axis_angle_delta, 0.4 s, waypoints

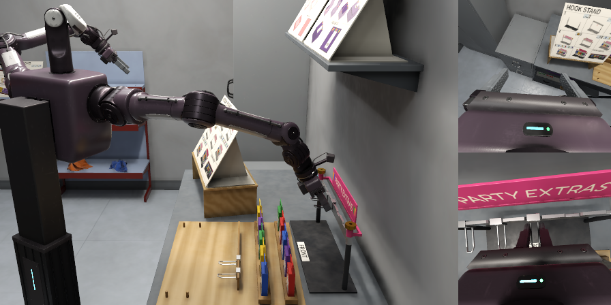R 360 -814 179, 26 -44 -86, -86 -51 0, 18. L 587 220 510, 48 -50 -72, -72 -69 0, 110. Base. Camera -929 -1209 827, 81 48 -33, 51 -86 0

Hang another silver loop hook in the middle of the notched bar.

right position: 0.0 0.0 -0.8; rotation: -0.72 -0.69 0.03 0.9; gripper: 1.0
left rotation: -0.91 0.41 0.02 0.1
base: 0.0 0.0 0.0
